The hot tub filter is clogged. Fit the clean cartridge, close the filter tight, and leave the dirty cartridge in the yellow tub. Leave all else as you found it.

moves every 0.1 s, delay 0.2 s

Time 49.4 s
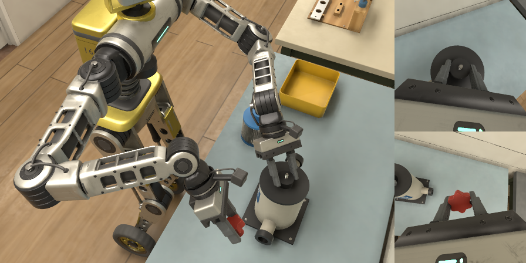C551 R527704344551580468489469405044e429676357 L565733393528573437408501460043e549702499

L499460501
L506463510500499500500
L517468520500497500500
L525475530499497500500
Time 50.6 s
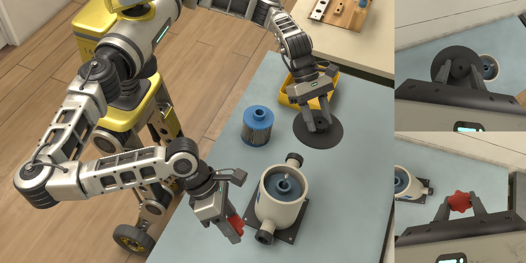C551 R527704344551580468489469405044e429676357 L590712425534572440413500451043e559696527

L514545517500496500500
L510549512500496500500
L506550508500496500500
L503550504500497500500
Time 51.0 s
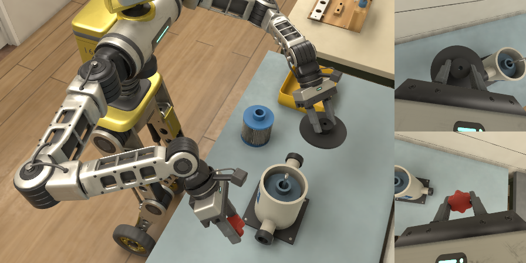C551 R527704344551580468489469405044e429676357 L597731434537572442416500446043e556706534

L501551501
L499550500500499500500
L499546500
L499537500
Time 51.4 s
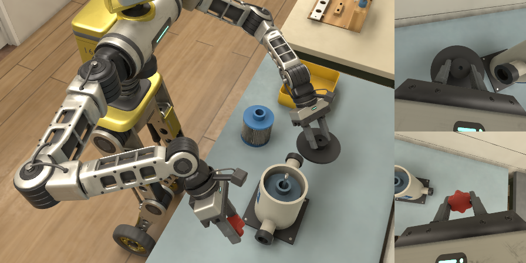C551 R527704344551580468489469405044e429676357 L599754435539572443418500443043e551715534

L500527501
L500518500
L500512500
L500506500
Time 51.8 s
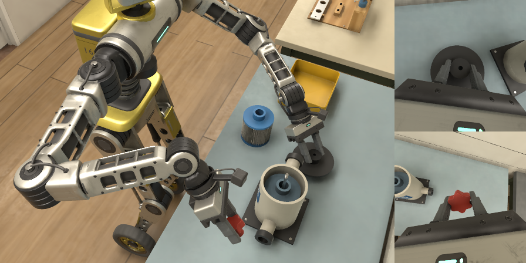C551 R527704344551580468489469405044e429676357 L599769436539572443418500443043e548720532

L500502500500500500523
hold
hold
hold
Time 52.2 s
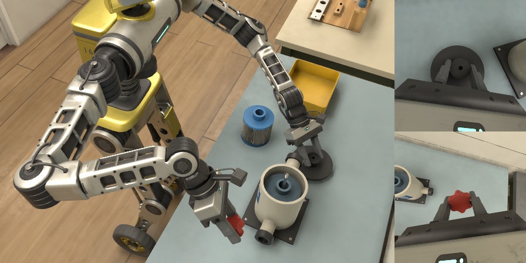C551 R527704344551580468489469405044e429676357 L599772435539572443418500443064e548721532

hold
hold
L500483500
L500465500
L499454499500501500500
